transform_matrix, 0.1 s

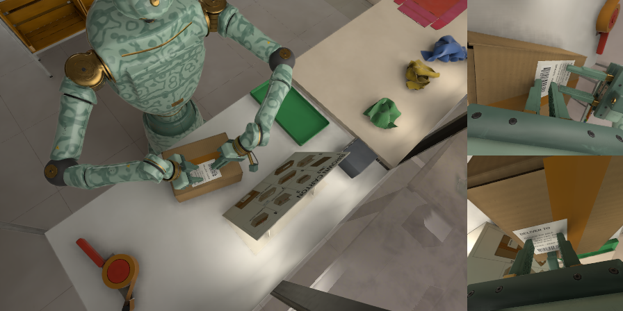R 498 -123 881, 16 56 -81, -96 28 0, 40. L 517 -50 886, -18 -67 -72, -20 -69 69, 13. Base. Camera 793 -233 1765, -28 27 -92, 61 79 5
right matrix: -0.225 -0.961 0.162 0.498 -0.782 0.277 0.558 -0.123 -0.581 -0.001 -0.814 0.881; gripper: 0.040
left matrix: 0.963 -0.200 -0.181 0.517 -0.269 -0.695 -0.667 -0.050 0.008 0.691 -0.723 0.886; gripper: 0.013
base: 0.000 0.000 0.000

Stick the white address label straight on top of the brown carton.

right matrix: -0.227 -0.961 0.159 0.495 -0.789 0.277 0.549 -0.134 -0.571 -0.001 -0.821 0.876
left matrix: 0.963 -0.201 -0.180 0.519 -0.270 -0.702 -0.659 -0.044 0.006 0.683 -0.730 0.883; gripper: 0.014
